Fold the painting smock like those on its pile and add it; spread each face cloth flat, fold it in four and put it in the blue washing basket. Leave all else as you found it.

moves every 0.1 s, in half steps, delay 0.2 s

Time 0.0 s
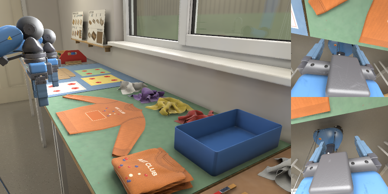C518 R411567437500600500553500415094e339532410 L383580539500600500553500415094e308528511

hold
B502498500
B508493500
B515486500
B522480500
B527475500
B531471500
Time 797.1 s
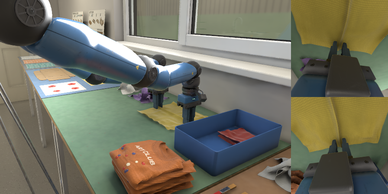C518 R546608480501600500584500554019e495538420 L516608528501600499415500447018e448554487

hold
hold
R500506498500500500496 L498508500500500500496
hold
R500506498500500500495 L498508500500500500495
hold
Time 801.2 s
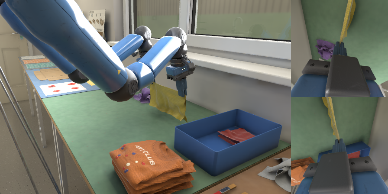C518 R537573474520597512583477551003e480545407 L507574521520597513417524449002e433551477

R458494473505500491500 L458494473505500491500
R458498473503500490500 L456498473505500491500
R456498471505502493500 L454498473505500491500
R452498470505500493500 L452498472505500493500
R450498468503500492500 L450500470505500493500
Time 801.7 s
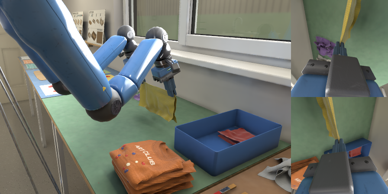C518 R525571466530593519579464549003e469556397 L495571514530594518421535451002e420560469

R448498468503500492500 L448500468505500493500
R448500468505500493500 L448498468505500493500
R450500468505500493500 L450498468505500495500
R452500470503500494500 L452500470503500494500
R456500473503500494500 L456500473503500494500
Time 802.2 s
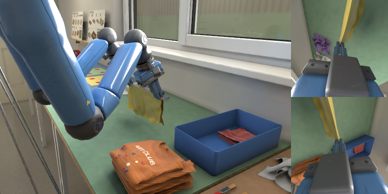C518 R511571458537590523577456547003e458563386 L481571505538590523424544453002e405566460

R460500474 L457500475503500496500
R463500476501500496500 L461502476503500496500
R465502478503502496500 L465502478503500496500
R465504478503500496500 L467504481503500496500
R469506479501500496500 L469506481
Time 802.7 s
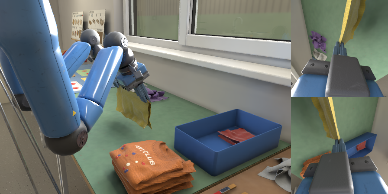C518 R499571450541587526574451546003e450567375 L469571498542587525426549454002e390569451

R476508484 L476508484
R483508491 L483508491500500498500
R494512497 L494510497500500500500
R504514501500500502500 L502514502
R510516503497500506500 L507516505497500506500
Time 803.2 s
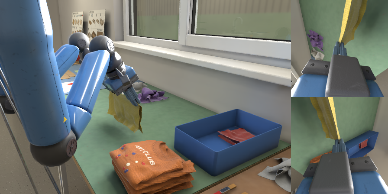C518 R491572445544586526573449545003e446568368 L462573493544586526427551455002e380569445

R511518506495500507500 L511518506495498507500
R513520508495500507500 L513520508495498507500
R515522510495500507500 L515522510495500509500
R517524511495500509500 L517524511495500509500
R519526511495500509500 L518526513495500509500
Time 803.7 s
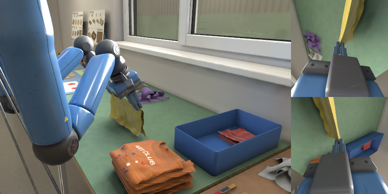C518 R493577447539589524576454546003e447568369 L464577494539589524425546453002e383569447

R524530512495500509500 L522530514495500509500
R528532516494500511500 L526532516494500511500
R530532517492500511500 L530532519494500511500
R530532519492500511500 L531532519492500513500
R530532519492500513500 L530532519492500513500
